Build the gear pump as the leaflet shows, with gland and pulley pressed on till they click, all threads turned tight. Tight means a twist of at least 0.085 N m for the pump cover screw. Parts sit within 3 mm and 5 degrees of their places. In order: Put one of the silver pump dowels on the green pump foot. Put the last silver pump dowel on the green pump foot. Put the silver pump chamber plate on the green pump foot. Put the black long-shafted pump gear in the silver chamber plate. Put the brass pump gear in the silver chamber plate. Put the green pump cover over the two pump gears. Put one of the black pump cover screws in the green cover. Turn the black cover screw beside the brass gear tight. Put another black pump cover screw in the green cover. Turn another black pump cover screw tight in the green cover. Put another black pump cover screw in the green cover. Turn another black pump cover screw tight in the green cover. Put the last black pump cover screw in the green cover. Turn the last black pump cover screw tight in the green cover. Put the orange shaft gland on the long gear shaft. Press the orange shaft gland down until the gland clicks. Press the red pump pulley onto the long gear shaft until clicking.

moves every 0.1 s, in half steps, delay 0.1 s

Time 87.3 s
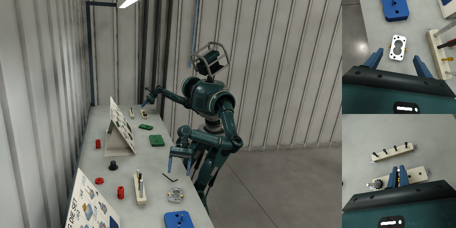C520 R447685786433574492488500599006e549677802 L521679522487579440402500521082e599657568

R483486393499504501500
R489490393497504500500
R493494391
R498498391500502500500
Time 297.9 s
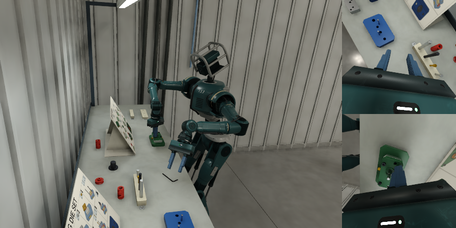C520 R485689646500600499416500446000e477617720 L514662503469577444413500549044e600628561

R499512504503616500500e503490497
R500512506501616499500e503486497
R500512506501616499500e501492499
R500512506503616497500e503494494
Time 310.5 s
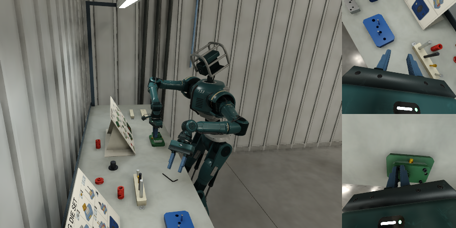C520 R486690647500600500452500588008e478615719 L514662503469577444413500549044e600628561

hold
R499500501501502501510
R499500501501502501505
R499500501500500500500
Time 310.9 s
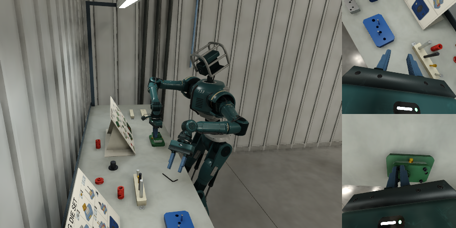C520 R485690647500600500453500588013e478615719 L514662503469577444413500549044e600628561

hold
R500500500500494500500
R500500500500464500500
R500500500500432500500
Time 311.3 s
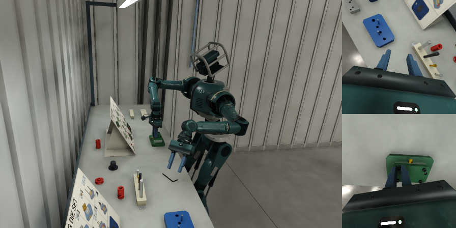C520 R485690647500600500444500583013e478616719 L514662503469577444413500549044e600628561

R500500500499416501500
R500500500499412501500
R500500500500412500500
R500500500500418500500e500500500
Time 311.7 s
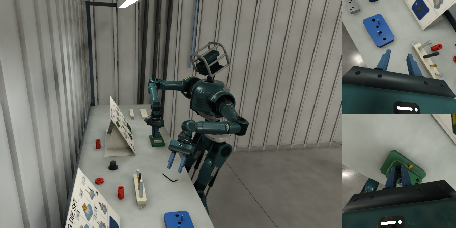C520 R485690647500600500406500535013e477617720 L514662503469577444413500549044e600628561

R501500499500446500500
hold
R500500500
R499500501500500500487
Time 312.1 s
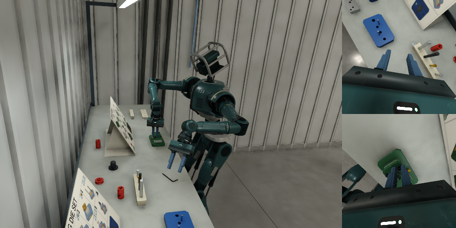C520 R485690647500600500401500512013e478617719 L514662503469577444413500549044e600628561

hold
R500500500
hold
R500500500500506500500
R500500500500532500500
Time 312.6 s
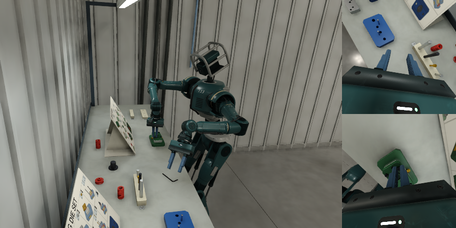C520 R485690647500600500401500511008e478617719 L514662503469577444413500549044e600628561

R500500500500558500500
R500500500500572500500
R500500500500570500500
R500500500500546500500
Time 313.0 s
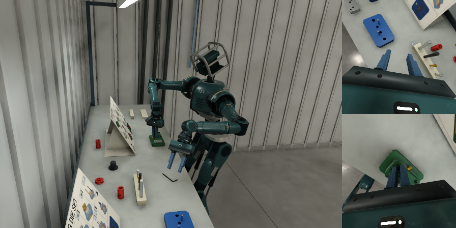C520 R485690647500600500413500550009e478616719 L514662503469577444413500549044e600628561

hold
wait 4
R497500500
hold
hold
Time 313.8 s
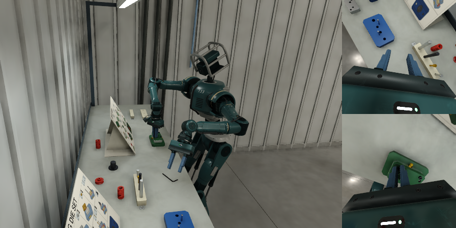C520 R485690647500600500421500561008e478616719 L514662503469577444413500549044e600628561

R497500500500546500500
R497500500500586500500
R497500503500568500500
R497500503500528500500
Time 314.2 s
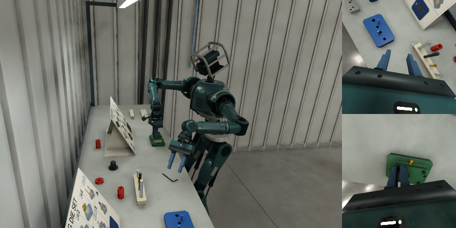C520 R485690647500600500450500586008e478615719 L514662503469577444413500549044e600628561

hold
hold
R499500501500502500510
R499500501500502500505
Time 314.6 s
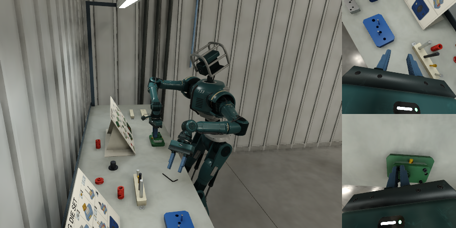C520 R485690647500600500452500588008e478615719 L514662503469577444413500549044e600628561

hold
hold
hold
R500496500
R500490500
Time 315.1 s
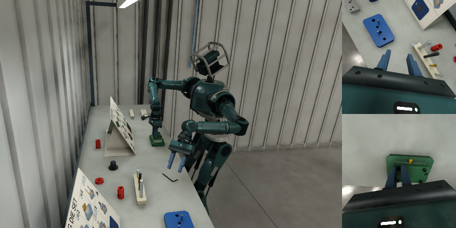C520 R485690647500600500452500588013e478615719 L514662503469577444413500549044e600628561

R500478500
R497466503
R482448514496502510500
R466436529490504520500e498442547
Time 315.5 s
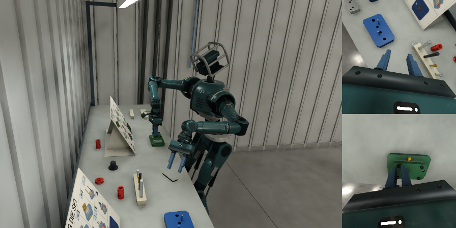C520 R484683648497600499453500588013e478611722 L514662503469577444413500549044e600628561

R453434549486506528500
R447442565486506528500
R443450575486506528500
R443454578485504529500
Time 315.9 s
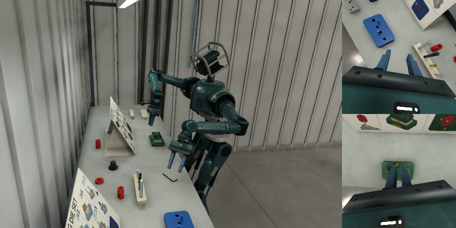C520 R473670660477597489457500590013e477600739 L514662503469577444413500549044e600628561

R443458581487504529500
R443460581487504529500
R443460581487506529500
R443462581487504529500e528496603
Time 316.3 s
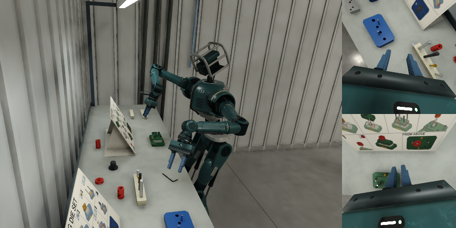C520 R461661677457588480459500591013e480597762 L514662503469577444413500549044e600628561

R442460582487504529500
R443462581487504529500
R449466575489504528500
R455468565491504525500
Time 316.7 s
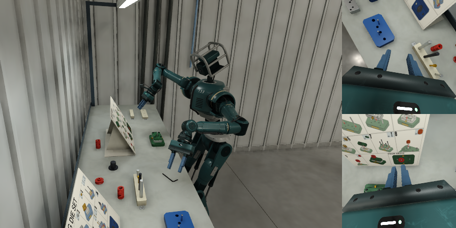C520 R449654694439575474462501592013e487601783 L514662503469577444413500549044e600628561

R468476547495502517500e530514551
R482486529496502510500
R492494512
hold
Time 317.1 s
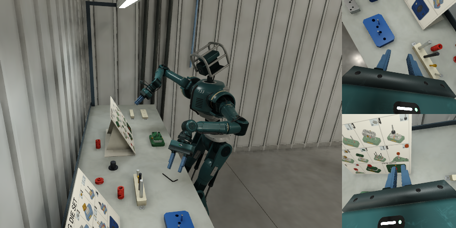C520 R444650702432568473463501593013e492603791 L514662503469577444413500549044e600628561

hold
hold
B500501499
B500504496
R500500500 B500508491
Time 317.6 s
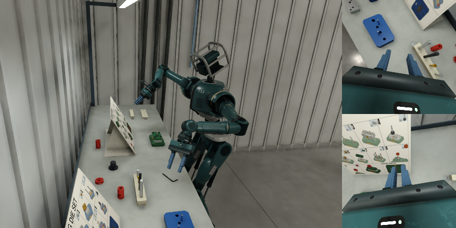C520 R444650702432568473464501593013e492603790 L513661503469577444413500549044e600628561

B499512485
B499515480
B500519476
B500523472
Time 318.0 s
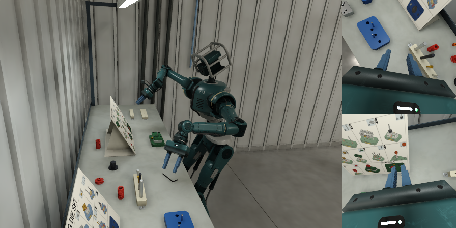C520 R447650704431568476468501595013e498603790 L507661502466577446415500553044e597628556

B500527468
B500529464
B501532460
B501534457
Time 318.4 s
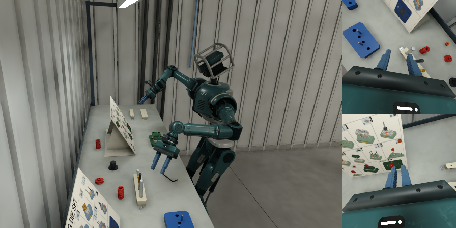C520 R453650707429568484479501598013e514603787 L490661499461577450422500562044e585628543

B500536455
B500538454
B500539452
B501540451
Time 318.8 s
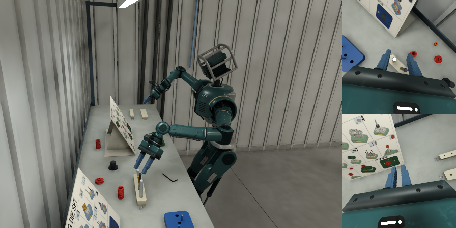C520 R461650709427568494492501600013e533603780 L470661499454577456431500572044e569628529

B501540450
B501540450
B501539451
B500538453
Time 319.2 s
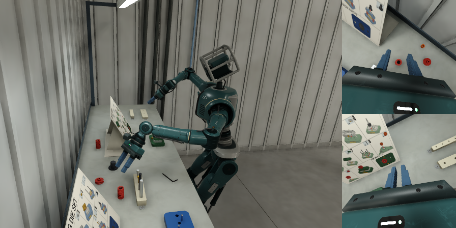C520 R470650711427568504507501600013e551603771 L448662501448577463442500581044e551628517

B500537455
B500535457
B501533459
B500530462
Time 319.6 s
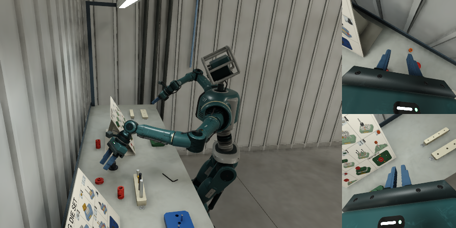C520 R478650711428568514519500598013e566603761 L429662506444577470453500588044e533628509

B500527466
B500524470
B500521474
B500517479
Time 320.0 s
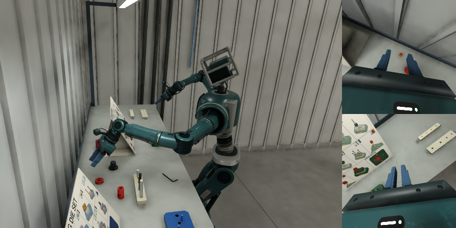C520 R483650711430568520528500596013e575603752 L416662511442577475461500592044e520628505

B500513484
B500509488
B500505493
hold
